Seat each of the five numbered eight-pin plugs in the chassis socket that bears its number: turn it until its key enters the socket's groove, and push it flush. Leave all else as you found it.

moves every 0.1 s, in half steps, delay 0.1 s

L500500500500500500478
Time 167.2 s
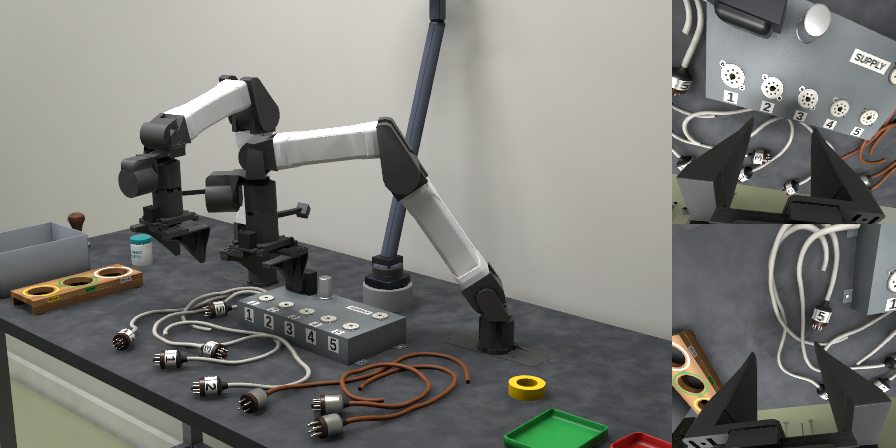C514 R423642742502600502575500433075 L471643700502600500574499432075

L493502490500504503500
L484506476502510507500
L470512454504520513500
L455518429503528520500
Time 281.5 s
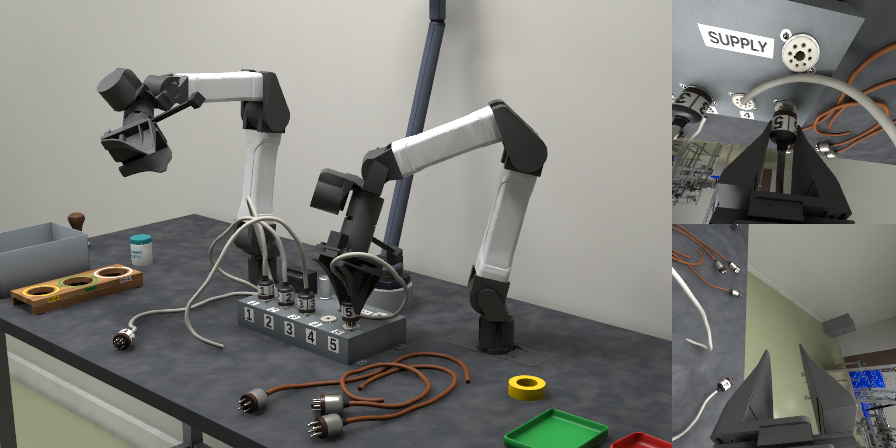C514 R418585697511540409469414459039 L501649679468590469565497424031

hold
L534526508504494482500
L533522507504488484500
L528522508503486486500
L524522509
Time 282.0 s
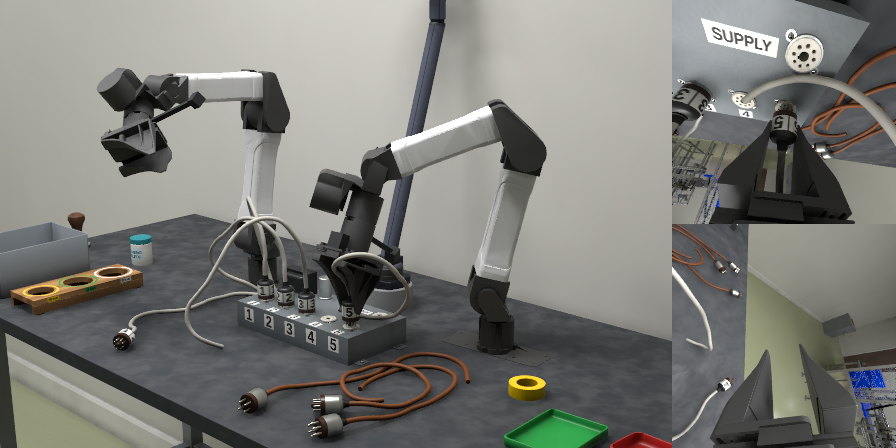C514 R418585697511540409469414459039 L501649680469590469568498427031

L523522508503504483500
L521522504504518484500
L524524501504526484500
L527524501505526486500
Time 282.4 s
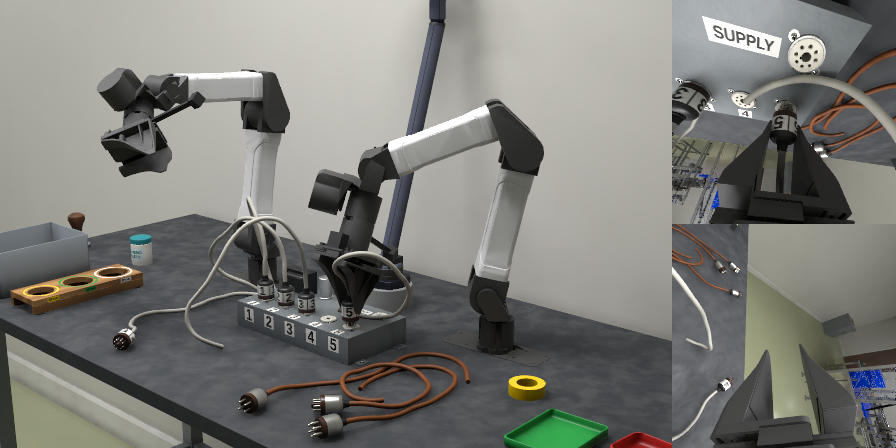C514 R418585697511540409469414459039 L501649679470590468568496426031

L533520504
L537522505501508484500
L537524505500500480500
L540528508500498477500
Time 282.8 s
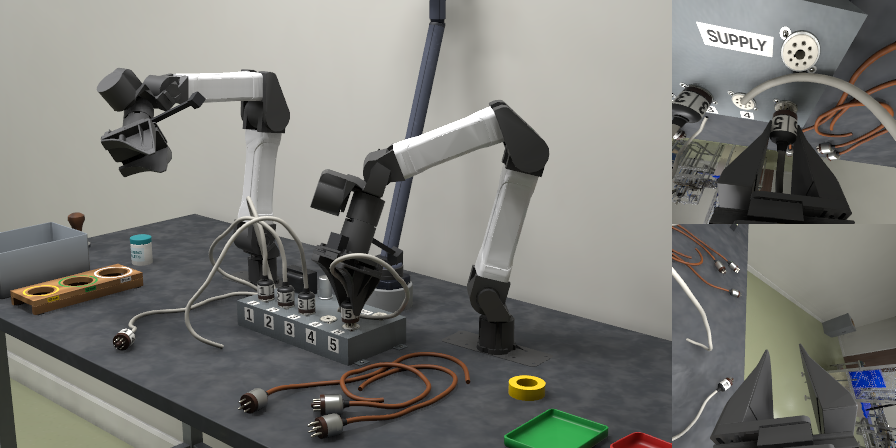C514 R418585697511540409469414459039 L501649679467590471564499423031

L540530508501500476500
hold
hold
hold
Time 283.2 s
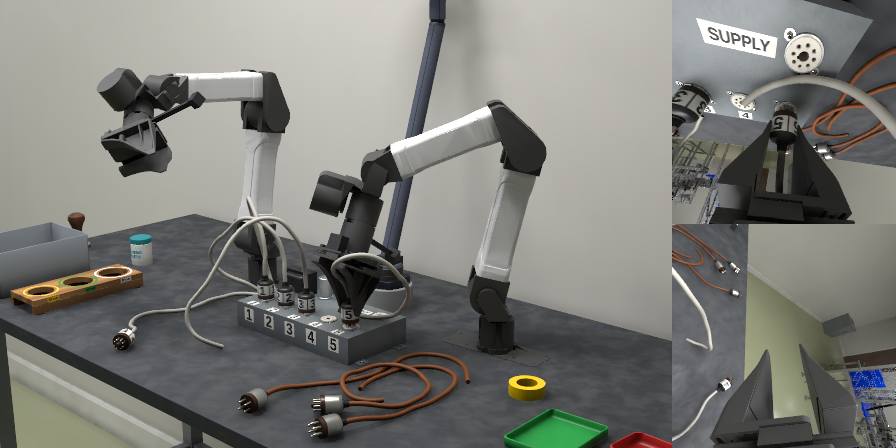C514 R418585697511540409469414459039 L501650679468590469566498425031

L551538508504504473500
L561550509507504467500
L579562513508504457500
L599574518509506448500
L618584516510504440500
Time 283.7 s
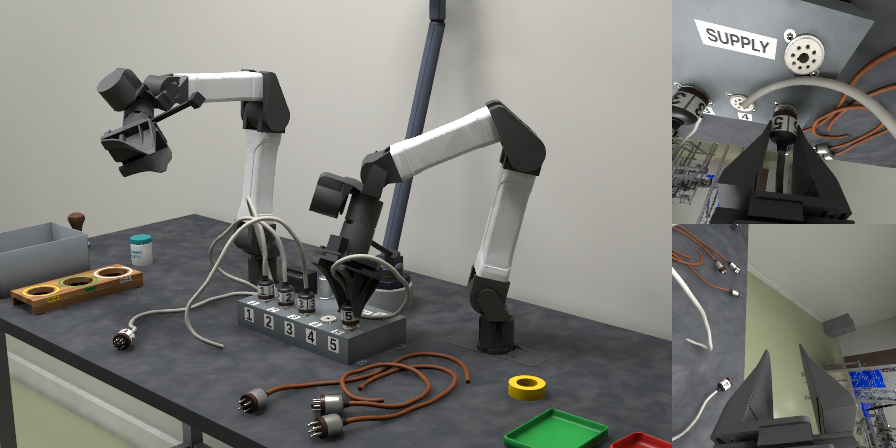C514 R418585697511540409469414459039 L501650680469590470566497425031

L636594518512504433500
L647596517512506430500
L657600519511506425500
L660600519516504423500
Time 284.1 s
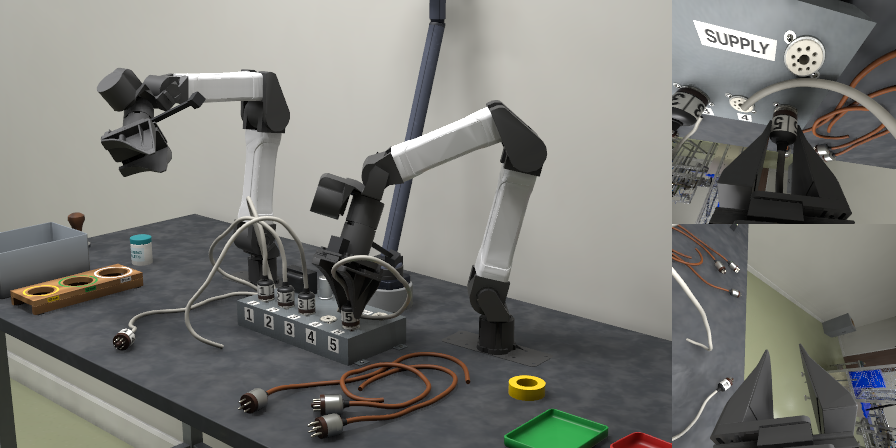C514 R418585697511540409469414459039 L502652680470590470566497425031

L660596521520504422500
L660590524518506418500
L659588523517506413500
L660588521513506415500
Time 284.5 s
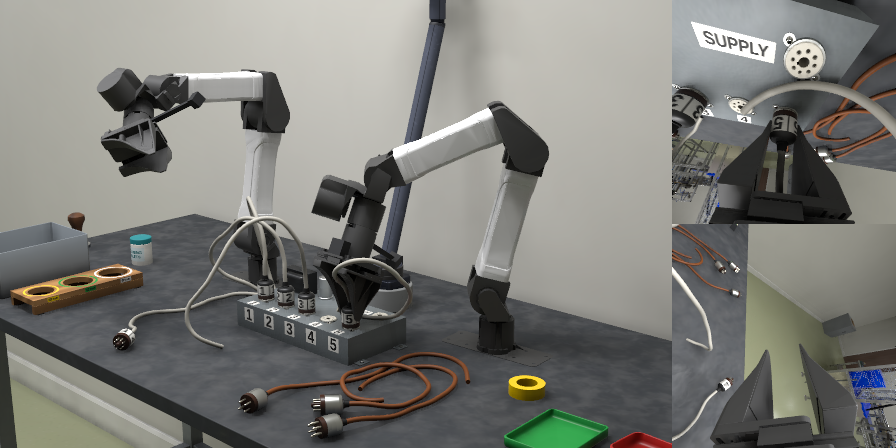C514 R418585697511540409469414459039 L502653679470591470566497425031

L659590520510506418500
L667592520513504418500
L664590520514504419500
L622570515512504439500
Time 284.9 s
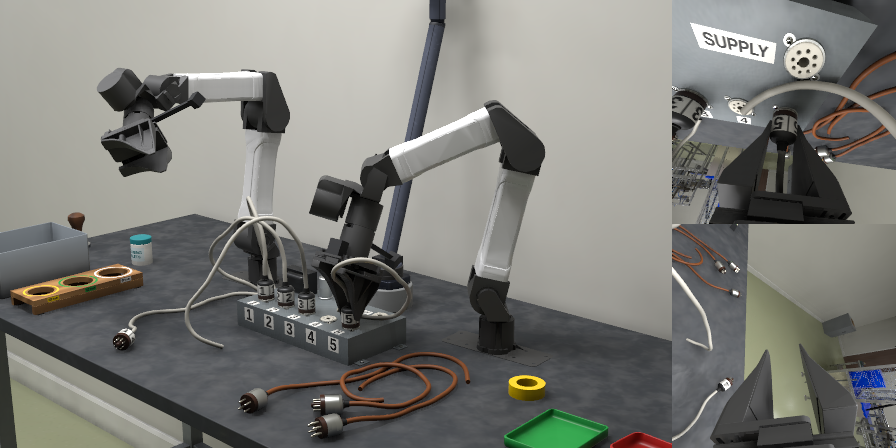C514 R418585697511540409469414459039 L502653680471591470566496425031

L572544506508504463500
L530514504504504484500
L497492500499504501500
L470466496496502516500
L450444491495500528500
L446440490493500530500
L446440492493502530500
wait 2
L473468496497502514510
L496492499499504501508
L496494499499504501500
R499500501500502500514 L491494497
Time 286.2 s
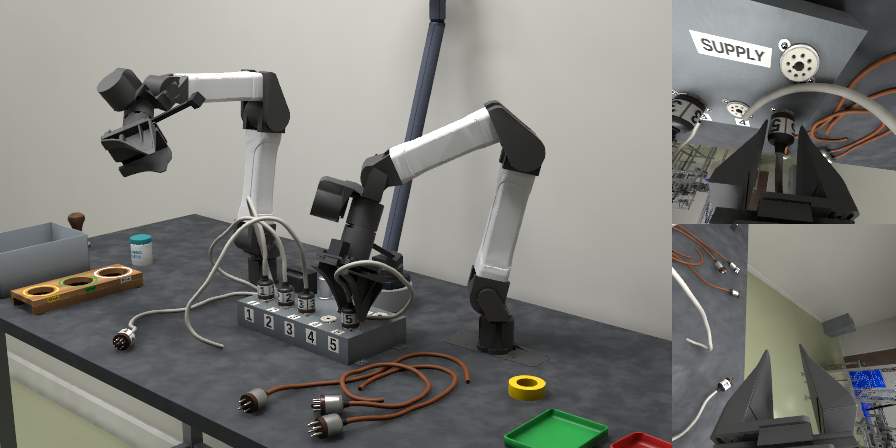C514 R418585697511540409469414459039 L502652679470590470566497425039

R499504501500500503500 L493492502
R496508499502500507500 L496490504
R494518494503498511500 L502486507
R489532492507496518500 L504478513
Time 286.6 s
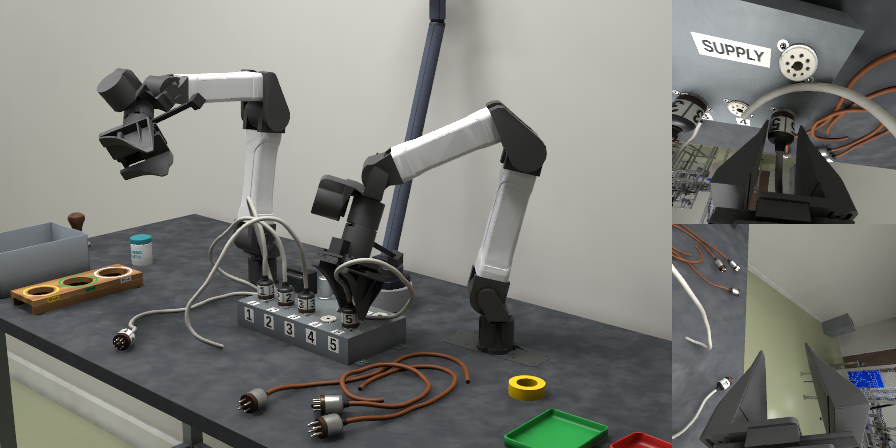C514 R418585697510540409471414459053 L502651680469590470565497424039

R486562483513488535500 L512456520500498506500
R481592476519480549500 L515432525502494510500
R476614476525472563500 L507404521503488517500
R474624481528466569500 L490384513503480525500
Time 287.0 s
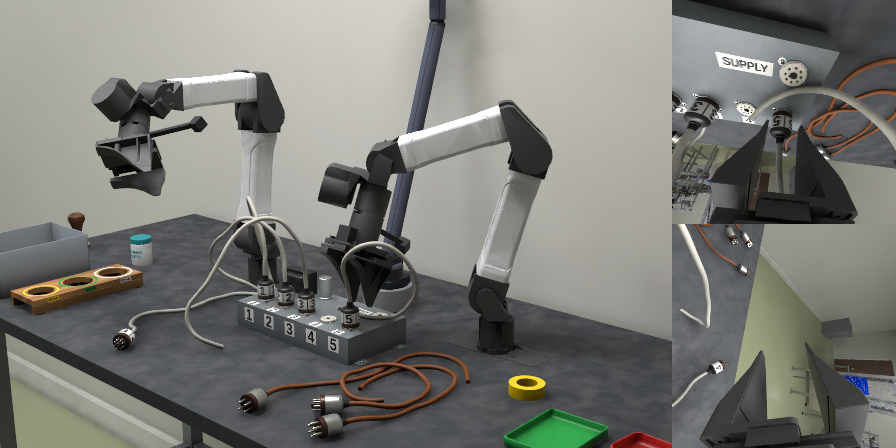C514 R415596694507549413494413450053 L507645685470591472566498425038

R474626489531460569500 L486374506506478531500
R475626498532456567500 L487364493502476535500
R470628505536450566500 L491356472491472541500
R469622512538446562500 L502374477494476538500
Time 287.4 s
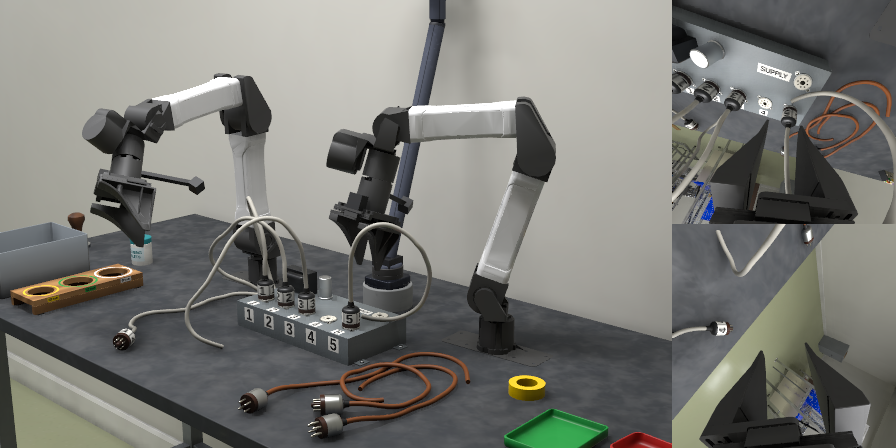C514 R410621692500568426546435440053 L508628691468592478573510433039

R471612516539442557500 L520434488497484517500
R472602517539440555500 L515472495499490504500
R476586519536442546500 L507490498
R479570519532448539500
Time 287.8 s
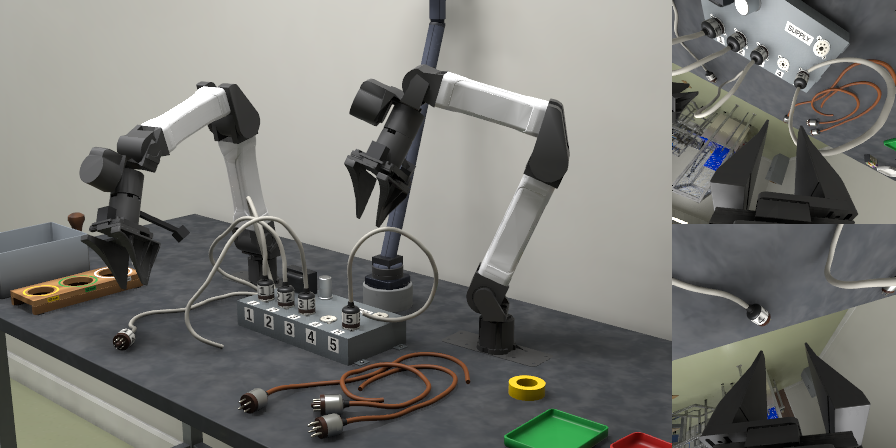C514 R404643694494583445586477455053 L509610689454584473578523441039

R485550513523462528500
R492534509517474517500
R496520504
hold
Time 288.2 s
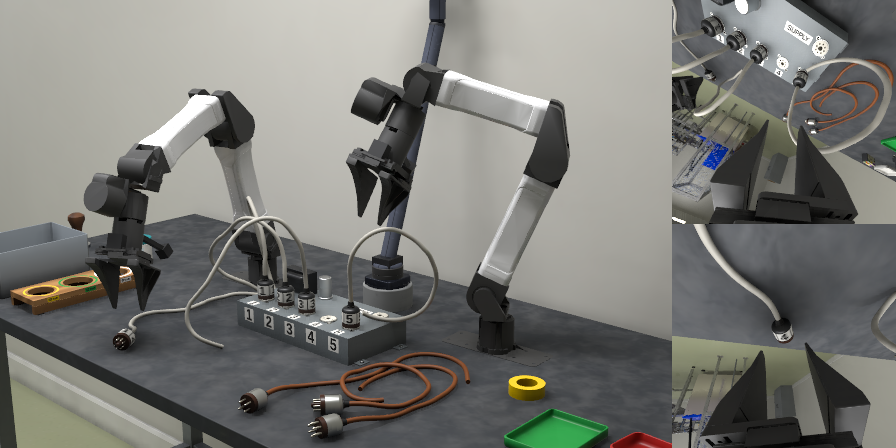C514 R400653697489590457598502480053 L510610689454584472578523442039

R501504499501498501500
hold
hold
R499510499501500499495
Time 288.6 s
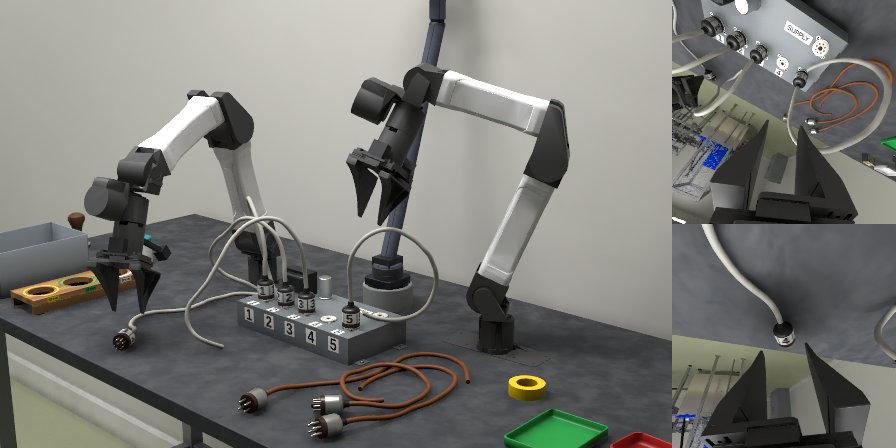C514 R400654697489590458598503481053 L510610689454584472578523442039

R497518497501498499500
R500528492501496499500
R500536489
R496542490501498499500
